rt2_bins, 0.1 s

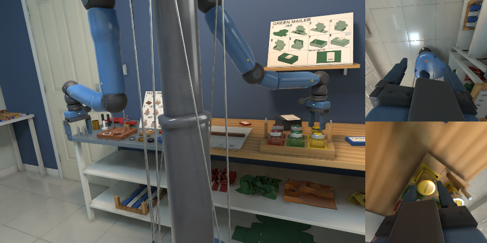R -40 -701 904, 0 0 -100, -100 0 0, 55. L 345 375 946, 0 0 -100, 52 -86 0, 94. Base. Camera -925 283 1284, 91 -31 -26, -34 -94 -7

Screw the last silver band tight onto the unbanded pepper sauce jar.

0 130 129 134 128 128 130 107 128 128 128 128 128 128 0 128 128 128
